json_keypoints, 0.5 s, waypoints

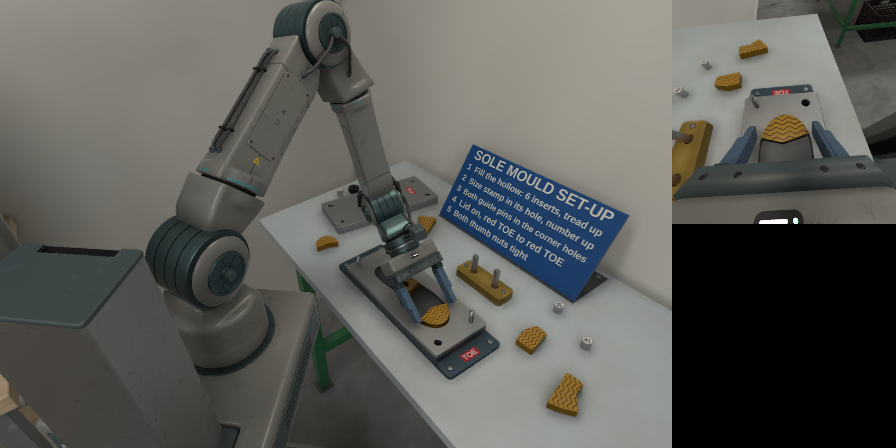R 247 -340 52, -53 -48 -70, -68 74 0, 78. Base. Camera -366 -315 711, 78 20 -59, 18 -98 -9
{"arm": {"points": [310.2, -281.5, 136.0, 279.7, -375.8, 52.4, 213.5, -303.4, 52.5]}, "base": [0.0, 0.0, 0.000]}

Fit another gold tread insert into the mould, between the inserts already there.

{"arm": {"points": [263.8, -335.2, 185.4, 249.1, -436.5, 103.0, 166.8, -368.0, 103.0]}, "base": [-0.1, 0.0, 0.000]}
